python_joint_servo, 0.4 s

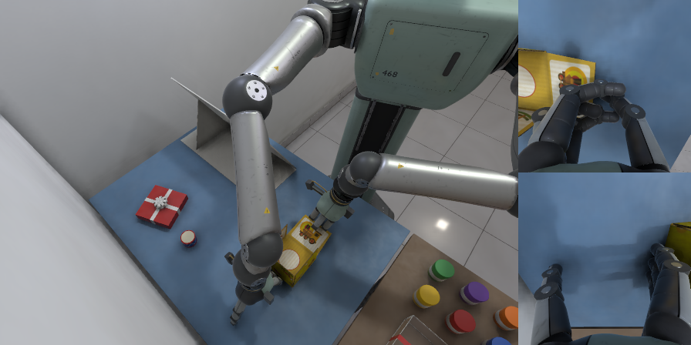R joints 91 19 -124 57 -60 17 -25, 665 -238 18, 2 -1 -100, -92 39 -2, 126, tips 0 -76 145, 23 74 146, 0 74 146, -23 74 146. L joints 77 2 -100 97 -69 -17 161, 391 -122 21, 3 -20 -98, -93 36 -10, 0, tips 0 1 145, 23 15 122, 0 -11 108, -23 15 123. Torso joints 726. Base. Camera 832 -145 826, -55 -22 -81, -33 94 -3
right.servo_j([1.580, 0.340, -2.162, 0.986, -1.051, 0.296, -0.440])
right.gripper.move(0.126)
right.move_thumb(0.000, -0.076, 0.145)
right.move_index(0.023, 0.074, 0.146)
right.move_middle(0.000, 0.074, 0.146)
right.move_ring(-0.023, 0.074, 0.146)
left.servo_j([1.338, 0.034, -1.750, 1.699, -1.209, -0.302, 2.802])
left.gripper.move(0.000)
left.move_thumb(0.000, 0.001, 0.145)
left.move_index(0.023, 0.015, 0.122)
left.move_middle(0.000, -0.011, 0.108)
left.move_ring(-0.023, 0.015, 0.123)
torso.move(0.726)
base.move(0.000, 0.000, 0.000)

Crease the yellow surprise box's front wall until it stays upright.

right.servo_j([1.580, 0.341, -2.162, 0.988, -1.049, 0.293, -0.439])
right.move_thumb(0.000, -0.075, 0.145)
right.move_index(0.023, 0.074, 0.147)
right.move_middle(0.000, 0.074, 0.147)
right.move_ring(-0.023, 0.075, 0.146)
left.servo_j([1.344, 0.015, -1.742, 1.622, -1.201, -0.272, 2.747])
